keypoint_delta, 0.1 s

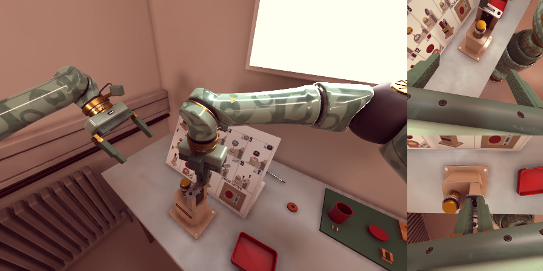R -2 348 273, 0 100 0, 91 0 -42, 8. L -195 282 339, 62 76 -21, -32 0 -95, 110. Base. Camera 543, 0 59 81, 100 0 0

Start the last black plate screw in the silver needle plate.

R501505502513499503486499495 L500500501 B500500500
